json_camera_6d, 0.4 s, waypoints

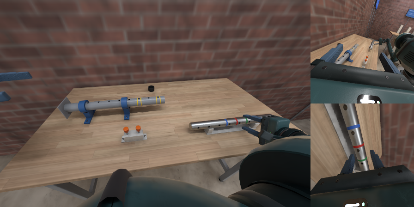R 408 85 462, -12 -19 98, -7 -98 -20, 47. L -368 -49 270, 91 -21 36, 41 58 -70, 110. Base. Camera 432, 0 -76 -65
{"right": {"position": [0.408, 0.085, 0.462], "rotation": [-0.991, 0.088, -0.102, -0.066, -0.978, -0.195], "gripper": 0.047}, "left": {"position": [-0.368, -0.049, 0.270], "rotation": [0.058, -0.785, -0.617, 0.413, 0.582, -0.701], "gripper": 0.110}, "base": [0.000, 0.000, 0.000]}

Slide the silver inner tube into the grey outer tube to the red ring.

{"right": {"position": [0.404, 0.084, 0.502], "rotation": [-0.991, 0.088, -0.101, -0.067, -0.978, -0.195], "gripper": 0.047}, "left": {"position": [-0.368, -0.049, 0.270], "rotation": [0.058, -0.785, -0.617, 0.413, 0.582, -0.701], "gripper": 0.110}, "base": [0.000, 0.000, 0.000]}
